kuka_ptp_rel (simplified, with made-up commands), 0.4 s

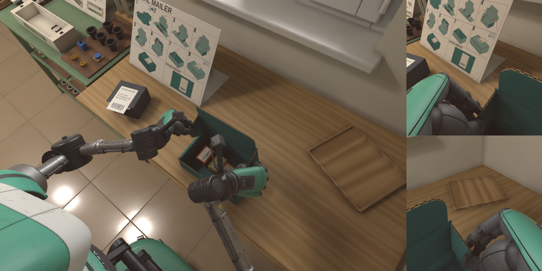R joints 53 32 -47 122 11 -105 115, 545 -104 154, 46 35 -82, 57 -82 -3, 0, tips 17 37 125, 24 55 126, 6 49 125, -10 43 56, -22 42 50. L joints 51 30 -45 124 7 -110 116, 536 115 159, 48 -31 -82, -51 -86 3, 0, tips 17 -36 125, 22 -54 127, 4 -49 125, -12 -46 122, -28 -49 109. Torso joints 204. Base. Camera 267 -259 870, 33 39 -86, 65 -75 -9

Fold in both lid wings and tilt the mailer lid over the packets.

R: PTP_REL {A1 -1.46, A2 1.36, A3 -0.64, A4 1.87, A5 -1.86, A6 1.57, A7 1.05}
R: GRIP(0.0)
R: SET_thumb({thumb_x -1.0, thumb_y -0.6, thumb_z 0.0})
L: PTP_REL {A1 -1.22, A2 0.92, A3 -1.01, A4 1.56, A5 -2.26, A6 0.96, A7 1.26}
L: GRIP(0.0)
L: SET_thumb({thumb_x -0.5, thumb_y 0.9, thumb_z 0.1})
L: SET_middle({middle_x 0.2, middle_y 1.7, middle_z -0.9})
